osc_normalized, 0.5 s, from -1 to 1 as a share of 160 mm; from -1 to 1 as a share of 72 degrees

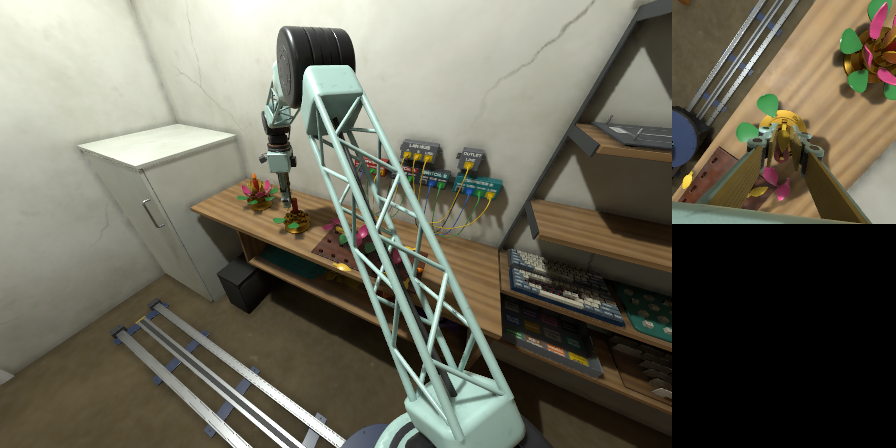R 980 90 149, 0 0 -100, 95 -31 0, 24. Base. Head -20 37. Camera 62 180 682, 75 -27 -60, -34 -94 0

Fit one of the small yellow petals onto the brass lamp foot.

[0.012, 0.034, -0.026, -0.228, 0.076, 0.027, 0.75, 0.000, 0.000, 0.000, 0.000, 0.000]
